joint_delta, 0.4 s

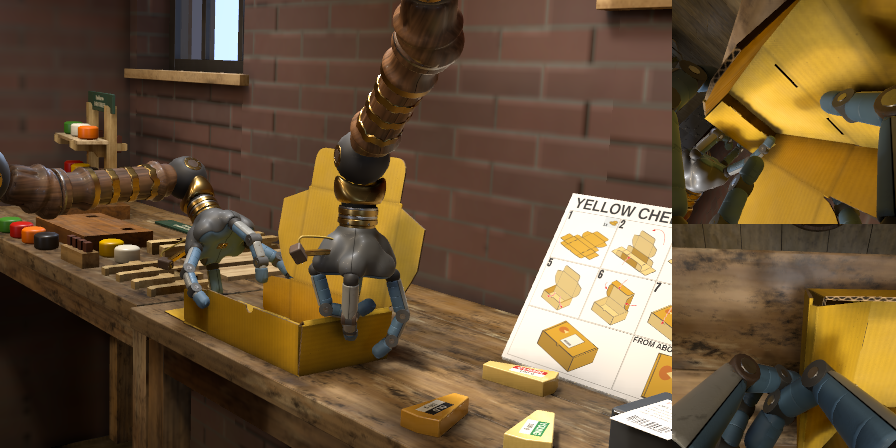R joints 32 78 -128 92 76 -55 21, 607 -160 46, -4 -1 -100, 69 72 -4, 78, tips 0 14 160, -25 0 110, 13 112 176, -44 0 179. L joints 32 11 -25 82 56 -96 -92, 612 127 65, 2 -78 -62, -1 62 -78, 91, tips 0 63 177, 94 2 177, 0 -47 179, -98 -4 178. Torso joints 542. Base. Camera -273 -1224 452, 61 77 -16, 79 -62 4

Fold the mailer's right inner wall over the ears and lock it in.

R485501500496501479522486t500509490i504499507m491489505r500500500 L500501501489505501491526t500527501i494500501m500500500r509498502 T499 B500500500
